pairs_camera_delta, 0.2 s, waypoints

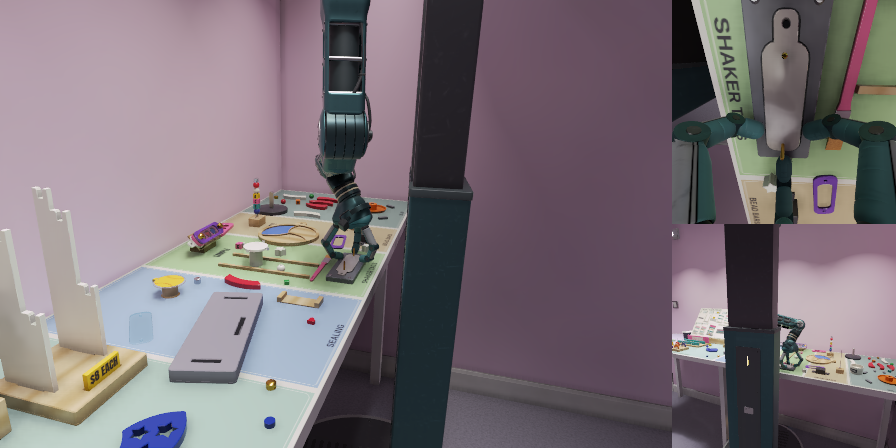R 41 86 1133, 1 94 33, -71 -22 67, 45, tips 0 -33 137, 27 16 135, -25 14 135. Base. Camera 428, 3 -95 -30

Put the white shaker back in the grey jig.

position x=+0 y=-2 z=-1 rotation rx=+0.1 ry=+0.0 rz=+0.0 grip=+2 thumb thumb_x=+0 thumb_y=+0 thumb_z=+0 index index_x=+2 index_y=+1 index_z=+2 middle middle_x=+0 middle_y=+0 middle_z=+0 | base forward=+0 left=+0 turn_left=+0.0
